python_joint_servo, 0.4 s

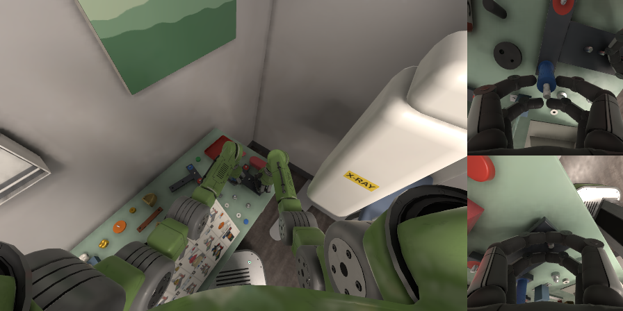R joints 7 -1 30 55 47 -108 -157, 464 -195 817, -7 22 -97, -100 -6 6, 0, tips 18 -4 127, 18 6 128, -18 6 129, -18 -5 130. L joints -30 14 34 36 149 101 -125, 503 -50 867, 0 0 -100, -56 -83 0, 25, tips 18 21 131, 18 -20 131, -18 -9 126, -18 10 127. Torso joints 847. Base. Head -7 56. Camera 101 -8 1683, 56 -7 -83, -12 -99 0
right.servo_j([0.131, -0.025, 0.517, 0.955, 0.814, -1.885, -2.735])
right.gripper.move(0.000)
right.move_thumb(0.018, -0.004, 0.127)
right.move_index(0.018, 0.006, 0.128)
right.move_middle(-0.018, 0.006, 0.129)
right.move_ring(-0.018, -0.005, 0.130)
left.servo_j([-0.531, 0.245, 0.598, 0.622, 2.593, 1.764, -2.179])
left.gripper.move(0.025)
left.move_thumb(0.018, 0.021, 0.131)
left.move_index(0.018, -0.020, 0.131)
left.move_middle(-0.018, -0.009, 0.126)
left.move_ring(-0.018, 0.010, 0.127)
torso.move(0.847)
base.move(0.000, 0.000, 0.000)
head.move(-0.120, 0.972)

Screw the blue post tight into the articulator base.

right.servo_j([0.139, -0.007, 0.491, 0.929, 0.819, -1.866, -2.759])
right.move_thumb(0.018, 0.001, 0.125)
right.move_index(0.018, -0.006, 0.123)
right.move_middle(-0.018, -0.006, 0.122)
right.move_ring(-0.018, 0.006, 0.123)
left.servo_j([-0.560, 0.320, 0.478, 0.677, 2.585, 1.783, -1.214])
left.gripper.move(0.031)
left.move_thumb(0.018, 0.024, 0.130)
left.move_index(0.018, -0.023, 0.131)
left.move_middle(-0.018, -0.022, 0.130)
left.move_ring(-0.018, 0.022, 0.130)
